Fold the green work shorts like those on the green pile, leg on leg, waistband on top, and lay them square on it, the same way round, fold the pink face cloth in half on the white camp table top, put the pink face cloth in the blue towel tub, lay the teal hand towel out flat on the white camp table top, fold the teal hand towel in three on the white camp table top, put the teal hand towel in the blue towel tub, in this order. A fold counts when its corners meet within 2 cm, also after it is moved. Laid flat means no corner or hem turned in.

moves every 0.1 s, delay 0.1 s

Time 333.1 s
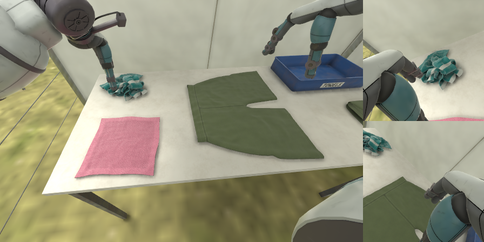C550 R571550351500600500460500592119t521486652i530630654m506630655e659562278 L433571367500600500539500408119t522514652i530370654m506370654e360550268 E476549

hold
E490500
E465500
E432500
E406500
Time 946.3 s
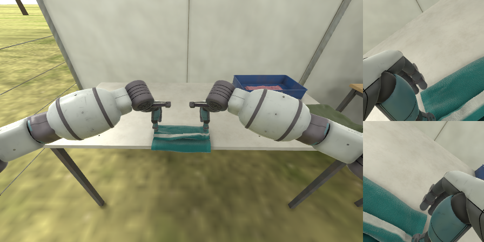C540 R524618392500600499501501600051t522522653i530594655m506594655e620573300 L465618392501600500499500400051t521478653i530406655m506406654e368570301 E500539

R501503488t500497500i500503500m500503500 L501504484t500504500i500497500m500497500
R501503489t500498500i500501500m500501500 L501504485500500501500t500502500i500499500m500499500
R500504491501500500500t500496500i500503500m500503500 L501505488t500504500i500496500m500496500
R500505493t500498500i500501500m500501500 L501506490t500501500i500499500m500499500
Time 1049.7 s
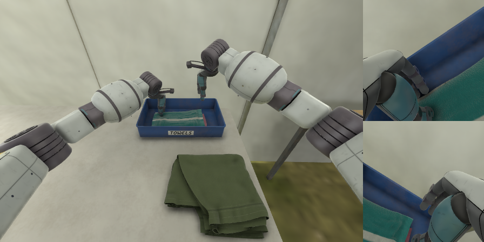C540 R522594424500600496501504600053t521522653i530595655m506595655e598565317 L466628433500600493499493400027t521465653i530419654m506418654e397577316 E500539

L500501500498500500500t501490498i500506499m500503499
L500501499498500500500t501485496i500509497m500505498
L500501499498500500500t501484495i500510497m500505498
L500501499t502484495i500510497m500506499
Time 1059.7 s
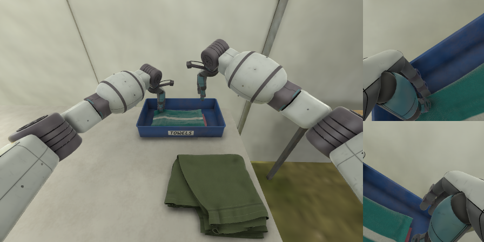C540 R522594424500600496501504600053t521522653i530595655m506595655e598565317 L466625435500598482499482402000t522450652i530430654m506432652e405572321 E500539

L499504501501500500500
hold
L500501500
hold
hold
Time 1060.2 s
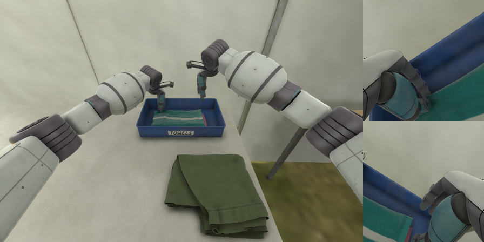C540 R522594424500600496501504600053t521522653i530595655m506595655e598565317 L466626435500598483499483402000t522450652i530430654m506432652e405572321 E500539

L500500500502500500500
L500500499503500500500t501487495i499511496m500502499
L499500499504500500500t500498499i499503499m500497501
L500500499504501500500t499506501i499498500m500495502
L500500499504500500500t499511501i500493500m500491502
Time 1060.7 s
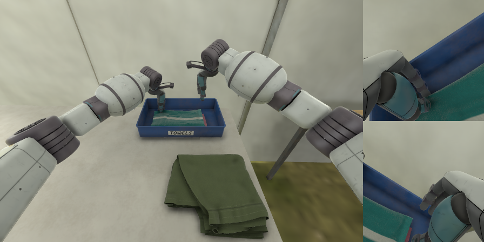C540 R522594424500600496501504600053t521522653i530595655m506595655e598565317 L466626435500599486499486401000t522450652i530430654m506432653e403573319 E500539

L500499499504500500500t500508502i500496501m499495502e492499498
L500499499504500500500t500508501i500494500m500495500
L500498499504500500500t500503501i500498500m500498500
L500499498505500500500t500505500i500495500m500495500
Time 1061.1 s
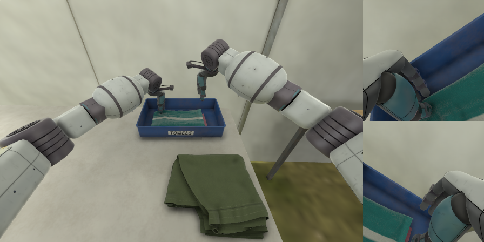C540 R522594424500600496501504600053t521522653i530595655m506595655e598565317 L466626435500600492499492400015t521460653i530425655m506424655e399574318 E500539

L500499498505500500500t500501500i500499500m500499500
L500499498505500500500t500503500i500496500m500497500
L500498498504500500500t500501500i500499500m500499500
L500497498t500504500i500496500m500496500
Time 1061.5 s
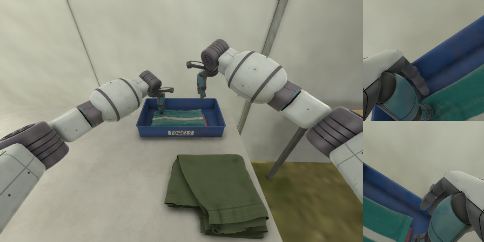C540 R522594424500600496501504600053t521522653i530595655m506595655e598565317 L466625435500600500499500400021t521463653i530421654m506421654e396575316 E500539

L500495499t500501500i500499500m500499500
L499491500t500504500i500496500m500496500
L499488499499500500500t501501500i500499500m500499500
L499487499t501505500i500496500m500496500
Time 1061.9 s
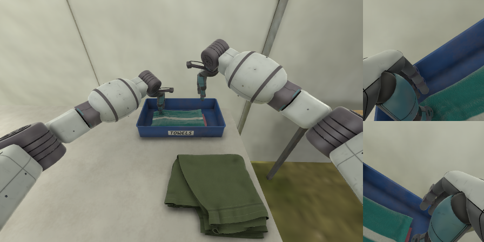C540 R522594424500600496501504600053t521522653i530595655m506595655e598565317 L465623434499600502499502400027t521465653i530418654m506418655e394575315 E500539

L499487499t500501500i500499500m500499500
L498487499499500500500t500504500i500496500m500496500
L498487499498500500500t500501500i500499500m500499500
L498487499498500500500t500504500i500496500m500496500
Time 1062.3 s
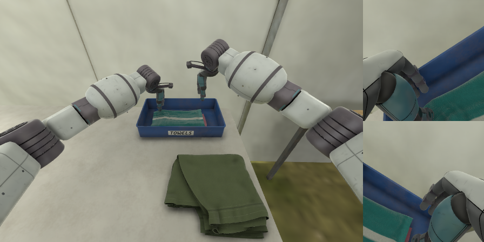C540 R522594424500600496501504600053t521522653i530595655m506595655e598565317 L465617434500600500499500400033t521469653i530415655m506415655e394573316 E500539

L498487498498500500500t500501500i500499500m500499500
L498488497498500500500t500504500i500496500m500496500e498490502
L497488497498500500500t500501500i500499500m500499500
L497487497498500500500t500505500i500496500m500496500
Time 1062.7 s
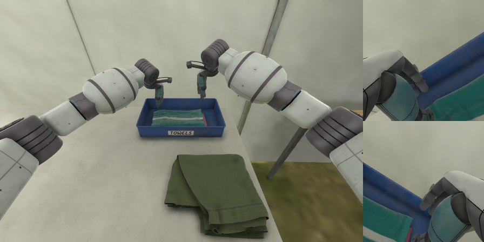C540 R522594424500600496501504600053t521522653i530595655m506595655e598565317 L464612433500600497499497400039t521471653i530412655m506412655e393570317 E500539

L497487497497500500500t500501500i500499500m500499500
L496486497t500505500i500496500m500496500
L497487497498500500500t500507500i500494500m500494500
L498492497i500494500m500493500
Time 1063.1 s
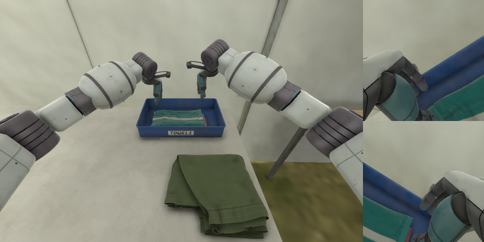C540 R522594424500600496501504600053t521522653i530595655m506595655e598565317 L463606431500600494499494400045t521474653i530409655m506409655e392567317 E500539

hold
L500500500i500498500m500498500
hold
R501500500t501499500 L499500500500501500500
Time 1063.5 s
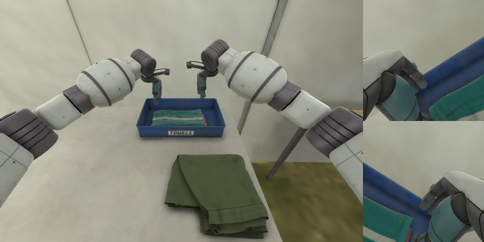C540 R522594424500600496501504600053t521522653i530595655m506595655e598565317 L462604431499600493499493400058t521481653i530403655m506402655e392566317 E500539

R505500499500497500500 L495499499500503500500
R509500499500494500500t500498500i500501500m500501500 L490498498500506500500t500501500i500499500
R513501499500492501500 L487498497500508499500
R514501498500491501500 L484498496501509499500m500499500
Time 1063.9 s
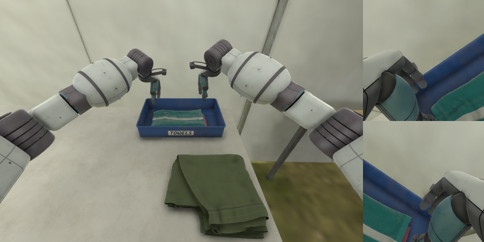C540 R524594424500600496495504600054t521521653i530595655m506596655e600565316 L459604430499600493493493400059t521481653i530402655m506402655e390566316 E500539

R517501498501490500500t500499500i500501500 L482498496501510499500t500501500
R517501498501489500500t500499500i500501500m500501500 L481498496500511500500t500501500i500499500
R519502497500488501500t500498500i500502500 L479498495500512500500m500499500
R520502498500487501500t500499500i500501500 L479498495500513499500t500501500i500499500e482497490
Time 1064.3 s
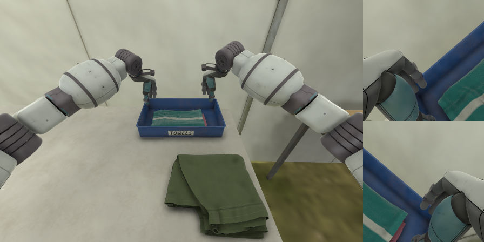C540 R532595422500600497477503597057t521519653i530597655m506597655e608566311 L451603428498600495475495403060t521482653i530402655m506401655e382566312 E500539

R522502498500487500500t500498500i500502500m500502499 L477497495501514499500t500502500i500499500m500499500
R521501497500486500500i500501500e515498491 L477496495501514499500m500499500
R522501497500486501500t500498500i500502500m500502500e515498490 L476497495500514499500i500498500m500498500
R523501498500486501500 L475497495500514499500
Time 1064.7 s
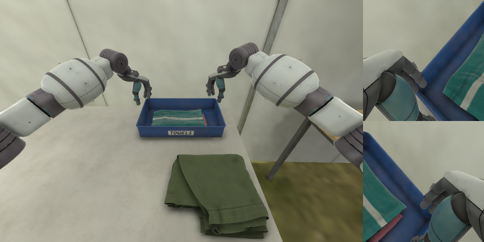C540 R541595421501600498460502592060t521518653i530598655m506598654e613566308 L442601426498600496458496409063t521484653i530401655m506400655e376565308 E500539

R523502498500486501500t500498500i500502500m500502500 L476497495500514499500t500501500
R522502497500486501500 L476498495500514499500i500499500m500499500
R522503497500486500500t500498500i500502500m500502500 L476497495501514499500t500502500i500499500
R521503497500486500500 L477497494501514499500m500499500
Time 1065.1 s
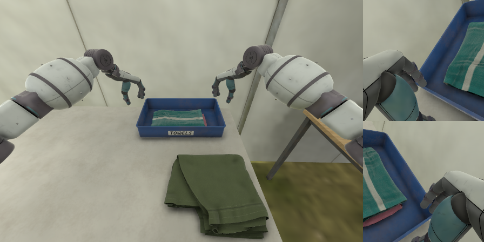C540 R550596420500600498442501581063t521516653i530600655m506600654e618567304 L432600424499600497440497420065t521485653i530399655m506399655e371566305 E500539

R521502498500486500500t500498500i500502500 L477497495500514500500i500499500m500499500
R520501498500487500500m500501500 L478498495500513500500i500499500m500499500
R519501498500488500500t500498500m500502500 L480498496500512500500t501501500m500499500
R519502498500489500500i500501500 L480498496500511500500i500498500m500499500
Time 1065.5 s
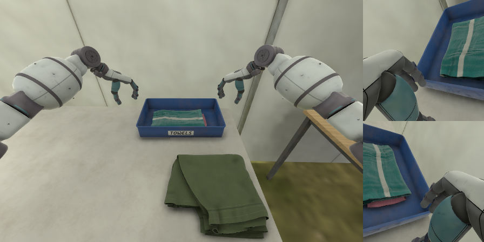C540 R560597419500600499425501566067t521514653i530602655m505602655e620567303 L421599422499600499423499436068t521486653i530398655m506398655e368566302 E500539

R517502498500489500500i500501500 L482497496500511499500t500501500m500499500
R515501498500490500500t501499500 L483498496500510499500t500501500e498493501
R513501499500492500500i500501500m500501500 L486499497500509500500e499494501
R511501499500493500500e501495501 L488498498500507500500
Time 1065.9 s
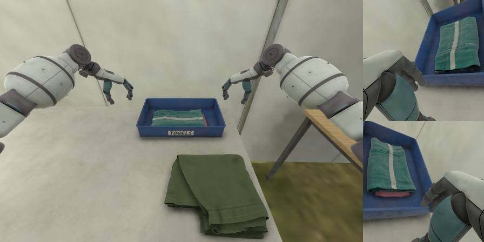C540 R566598418500600500417500555069t521513653i530602655m505603655e620567302 L414598420500600500415500447069t521487653i530397655m506397655e368564302 E500539

R507501499t500499500 L493499499500504500500
hold
hold
hold
R491500504t500502500i500498500m500498500 L509500502t500498500i500502500m500502500
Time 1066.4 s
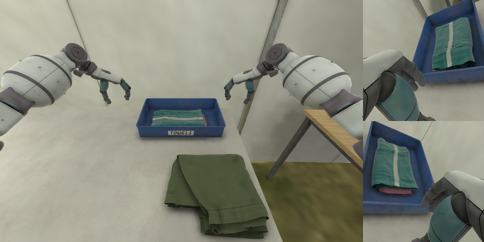C540 R568598418500600500414500551070t522513653i530603655m505603654e621566303 L412598420500600500413500451070t521487653i530397655m506397655e368563303 E500539

R482500507t500503500m500499500 L518500505t500497500m500501500
R478501508t500511500i500493500m500496500 L523501506t500489499i500507499m500504499
R479502508t500503500i500498500m500497500 L521502506t500498500i500502500m500503500
R480501507t500504500i500496500m500495500 L520501505t500497500i500505500m500505500
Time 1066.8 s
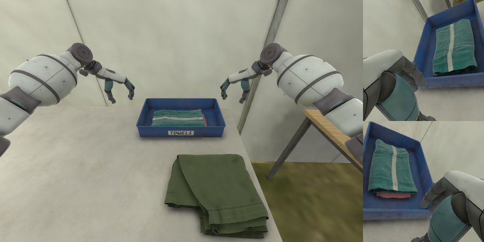C540 R562598420500600500414500551065t522516653i530600655m505602655e617566305 L418598421500600500413500451064t521483653i530399654m506399654e371564305 E500539

R479501506t500503500i500495500m500495500 L520501505t500497500i500505500m500504500
R480501506m500495500 L520501504t500496500i500505500m500505500
R481502507i500495500m500495500 L520502504i500505500m500505500
R482503507t500504500i500495500m500495500 L519503505t500497500i500504500m500505500
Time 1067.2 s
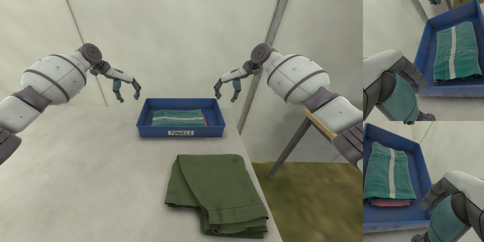C540 R553598424500600500414500551052t522522653i530594655m506595655e610566310 L428598424500600500413500451052t521478653i530406654m506405654e376565309 E500539

R482503506i500495500m500495500 L518503505t500497500i500504500m500505500
R482503505t500504500i500495500m500495500 L518503504t500496500i500504500m500505500e507498505
R483503505t500504500i500495500m500495500 L517503504t500495500i500504500m500505500
R483503505t500504500i500495500m500495500e490498506 L516503503i500504500m500505500
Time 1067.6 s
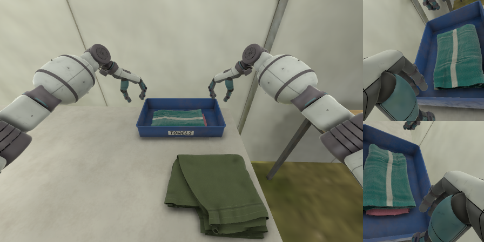C540 R546600426500600500414500551044t522525653i530589655m506590655e606566312 L435600425500600500413500451045t522475653i530410654m506410654e379565310 E500539

R484503506500499500500t500504500i500495500m500495500e489497506 L516504503t500495500i500504500m500505500
R485504505t500504500i500495500m500495500 L516504503500499500500i500504500m500505500
R484505504t500506500i500495500m500495500 L516505503t500495500i500504500m500505500
R485504504i500495500m500495500 L515505503i500504500m500505500
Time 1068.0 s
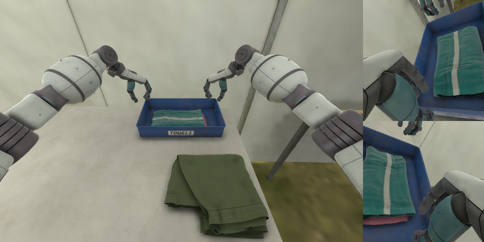C540 R538602428500600499414501551032t522530653i530582655m506583655e600566316 L443601427500600500413500450033t522470653i530416654m506417654e384565313 E500539

R486504504t499505500i500495500m500495500 L514505503t500495500i500504500m500505500
R486507504t499505500m500495500 L515506502t500496500i500504500m500504500
R486509504t500505500i500496500m500495500 L515508502t500496500i500504500m500505500
R485511504t500505500 L515511503t500496500i500504500
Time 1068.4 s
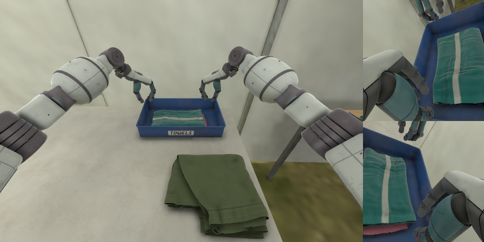C540 R533603430500600499414501551022t521535653i530577655m506578655e596567317 L448603428500600500413500450024t522465653i530420654m506422654e387566314 E500539

R484513504t500505500i500496500m500496500 L516513503t499496500i500504500m500504500
R485516504t500505500 L515515502t499496500i500504500
R486517504t500505499i500496499m500498499 L513516502t500496500i500504500m500504500
R488516503t501512496i500491497m500495498 L512517502t500495500i500504500
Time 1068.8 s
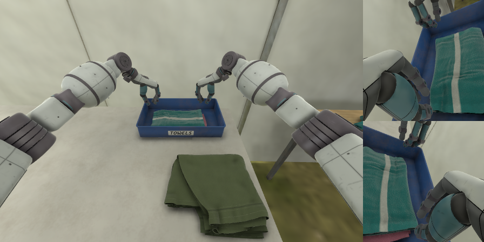C540 R526609432500600499414501551011t521541653i530573655m506573655e591569319 L455609429500600500413500450015t521461653i530425654m506427654e391569316 E500539

R490516502t500502500i500497500m500497500 L511517502t500495500i500504500m500504500
R492515501t500502501i500497501m500496501 L508516501t500495500i500504500m500505500
R495514501t499498502m500497501e497503500 L505513500t500495500i500504500m500505500
R498512501t500502501i500496500m500495500 L502512500t500495500i500505500m500504500
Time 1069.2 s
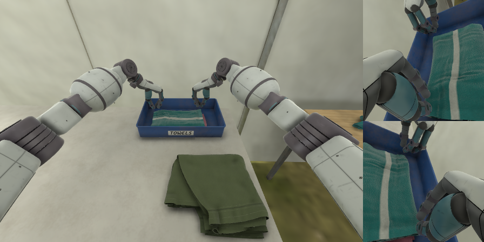C540 R522616433500600499414501551002t522547653i530568654m506569654e587572319 L459616430500600499413500450005t521455653i530429654m506431655e394572316 E500539

R500511500t500505500 L500511500t500495500i500505500
R500512500t500502499m500499499 L500512500t500498499i500501499
R500512500t501510497i499493498m500497499 L500512500t501491497i500506498m500504499e500502500
R500511500t502518493i499487495m501494497 L500511500t502482493i499511495m501506497
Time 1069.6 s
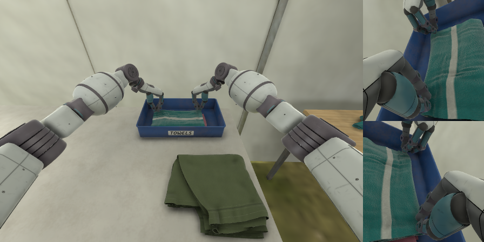C540 R521621433500600499414500551000t522549653i530565655m506565654e586573319 L460621430500600500413500450000t522451653i530434655m506435655e395574316 E500539

R500510500t502520493i499486495 L499509500t503476491i499516494m501508496
R500508500t502511496i500491496m500498499 L500509500t502484495i499511496m500504498
R500507500t502510497i500492497 L500508500t501492498i500507498m500502500
R500506500t503518493i499486494m500496498 L501506500t502486494i499512495m500504498
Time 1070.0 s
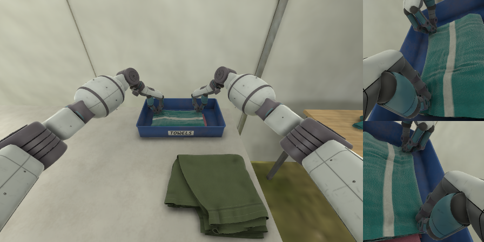C540 R521625433500600500414500551000t521552652i530564655m506562653e586575319 L460625430500600500413500450000t521446652i530434654m506439653e395576316 E500539

R500505500t503522491i499484493m501495498 L501504500t503479491i499516493m501507497
L500502500i499516493
hold
Lt503479491
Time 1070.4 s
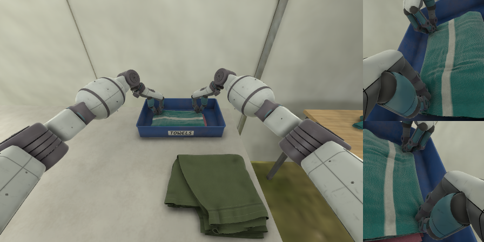C540 R521627433500600500414500551000t521553652i531564655m506561653e585576319 L460627430500600500413500450000t521447652i529435654m506440653e395576315 E500539

hold
R500501500
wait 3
R500501500 L500502500
R500502500 L500503500
R500503500 L500503500500501500500
R499502500501500500500
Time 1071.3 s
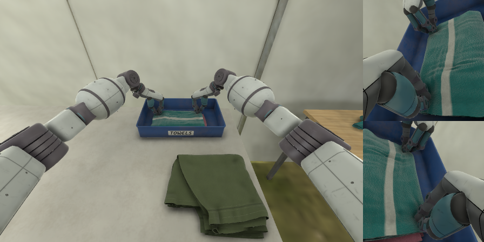C540 R521627433500600500414500551000t521553652i532563654m507561653e585576319 L460628430500600500413500450000t521446652i529435654m507440653e395577315 E500539

hold
R500501500
R500501500
hold
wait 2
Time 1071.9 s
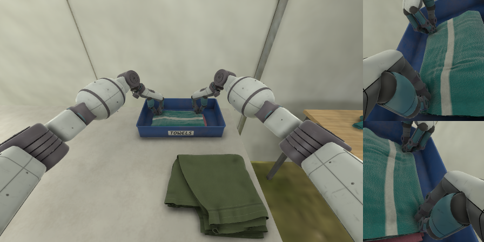C540 R521628433500600500414500551000t521553652i532563654m507561653e586577318 L460628430500600500413500451000t521446652i529435654m507440653e396577316 E500539

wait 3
R500498500 L500499501
R500495500 L500496501
R500493500 L500493500
R500492500 L500491500
R500491500 L500490500
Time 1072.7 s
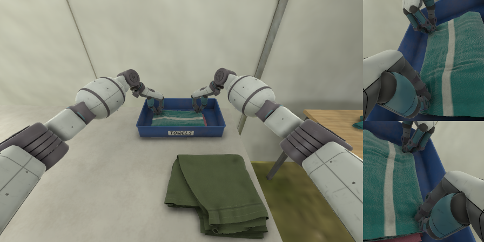C540 R521626433500600500414500551000t521553652i532563654m507561653e586576318 L460626430500600500413500451000t521446652i529435654m507440654e395576316 E500539

R501491500499501500500 L500490501
R501491500 L500490501
R501490500m500496498 L500489500
R501488500t502514494i497489495m500499499 L499488499t503486494i500511495m500502498
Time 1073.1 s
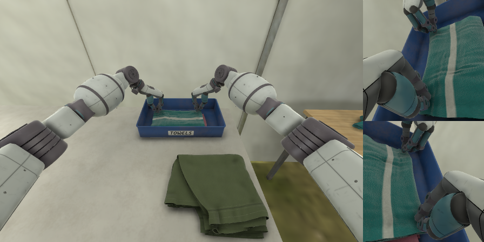C540 R521622433500600500414500551000t521553652i532563654m507561653e587574319 L460622430500600500413500451000t521446652i529435654m507440654e395575316 E500539

R502486500t501504499i498496498m499503501 L498487499t501496499i500504499m499497500
R503484499t500493501i499506500m499508501 L496485500t500508501i501495501m499492501
R505483498t500496501i499503500m499506502e508491500 L495483500t500506501i500497501
R507482498t500493501i500505500m500508501e509490500 L493482499t500509500i501494500m500492501e493489500
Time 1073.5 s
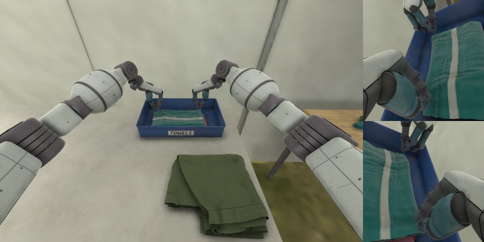C540 R522616433500600500414500552000t521552652i531566655m506563653e588572319 L459617430500600500413500451000t521448652i530433655m506437654e394572316 E500539

R508482498t500497500i499502500m500503500e508491499 L492482498t500503500i500498500m500497500
R508482497t500495500i500505500m500505500 L491482498t500505500i500496500m500496500
R509484497t500498500i500502500m500501500 L491485498t500502500
R510487497t500496500i500505500m500504500 L491487498t500505500i500495500m500494500
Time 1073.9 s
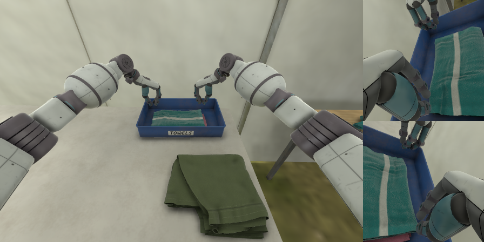C540 R525609432500600500414500551004t521546653i530570654m506570654e592568319 L455609429500600500413500451005t521455653i530429655m506430654e391568316 E500539

R510489497t500498500i500502500m500502500 L490488498t501501500i500499499m500498500
R510491497t500495500i500505500m500505500 L490491498t501504501i500496500m500496500
R511492497t500498500i500501500m500502500 L489492498t501502501i500498500m500498500
R512493496t501495500i500504500m500505500 L489494498t500505500i500495500m500495500
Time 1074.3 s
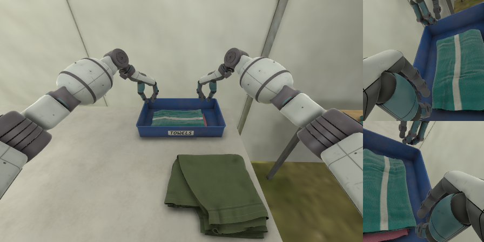C540 R530604430500600500414500551012t521542653i530574654m506574654e595567318 L451604428500600500413500451013t521459653i530426654m506425654e388566315 E500539

R513493496t501498500i500502500m500502500 L488493497t500501500i500499500m500499500
R515494495t500495500i500505500m500505500 L487494496t500504500i500496500m500496500
R516494495t500498500i500502500m500502500 L485494496t500501500i500499500m500499500
R517494495t500495500i500505500m500505500 L484494496t500505500i500495500m500495500
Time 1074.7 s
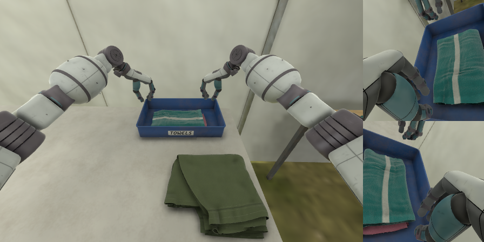C540 R535601428500600500414500551019t521538653i530578654m506578654e599566316 L446601427500600500413500451020t521462653i530422655m506422654e385565313 E500539

R518495494t500498500i500502500m500502500 L484494496t500501500i500499500m500499500
R520495494t500495500i500505500m500505500e515497492 L482495496t500504500i500496500m500496500
R521495494t500498500i500502500m500501500e515496492 L482495496t500501500i500499500m500499500
R523495494t500495500i500505500m500504500e515497492 L481495495t500505500i500495500m500496500
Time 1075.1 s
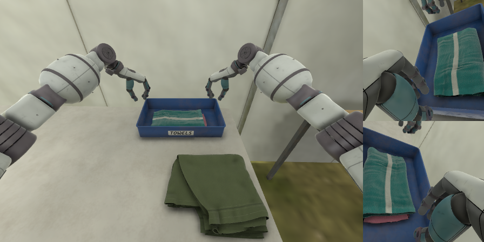C540 R543598426500600500414500551027t521534653i530582654m506582654e605566313 L439598425500600500413500451026t521465653i530419655m505418654e381565311 E500539

R522496492t500498500i500502500m500501500 L480496495t500501500i500499500m500499500
R524497492t500495500i500504500m500505500 L479497495t500504500i500496500m500496500
R524496493t500498500i500501500m500502500 L479496495t500501500i500499500m500499500e487495491
R526498492t500495500i500504500m500505500 L477497494t500505500i500496500m500496500
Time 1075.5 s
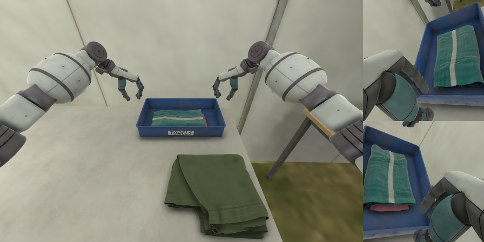C540 R553596423500600500414500551035t521530653i530586654m506586654e612565309 L431597423500600500413500451033t521468653i530415655m505415654e376564309 E500539

R526498492t500498500i500502500m500502500 L477498494t500501500i500499500m500499500
R527499491t500495500i500505500m500505500 L476500493t500504500i500496500m500496500
R526499492t500493500i500507500m500507500 L477499494t500506500i499494500m500494500
R517500495t501490500i500510500m500509500 L486499497t500510500i499491500m500491500
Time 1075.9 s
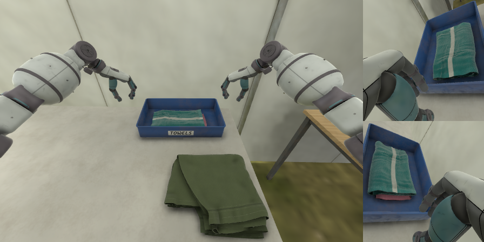C540 R564596419500600500414500551043t521527653i530590654m506590654e618565305 L421596421500600500413500451039t521471653i530412655m505412654e371563305 E500539

Rt501489500i500511500m500511500 L495500499t501511500i500489500m500489500
Rt500489500i500511500m500511500 Lt501512500i500489500m500489500
R500500501 Lt500510500i500490500m500490500
Lt500507500
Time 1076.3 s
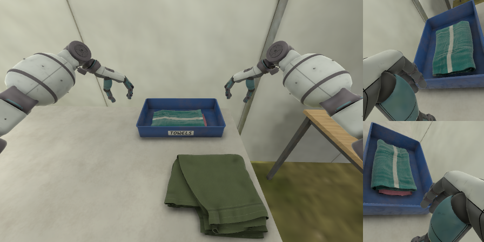C540 R568596418500600500414500551067t521515653i530602655m505602654e620566303 L417596420500600500413500451062t521483653i530400655m505400654e369563304 E500539

hold
hold
R501498497t500498500i500501500m500501500 L499497498500499500500t500502500i500499500m500498500
R502496495500501500500t500499500i499500500m501500500 L498495495500498500500t500501500m500499500
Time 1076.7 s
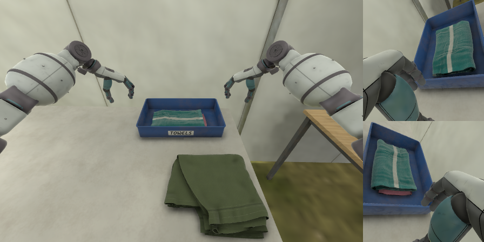C540 R568595418500600500414500551075t521510653i530606654m505606654e620565303 L417596420500600500413500451075t521490653i530394655m505394654e369563304 E500539

R502493493500502501500t500497500i500503500m500503500 L496493493500497500500t500503500i500497500m500497500
R502492491500503501500t500499500i500501500m500501500 L496492491500497500500t500501500i500498500m501499500
R503491490500503500500t501496500i500504500m500504500e512496491 L495491491500497500500t500505500i500495500m501496500
R503491490500503500500t500499500i500501500m500501500e512495491 L496491490500497500500t500502500i500498500m500498500
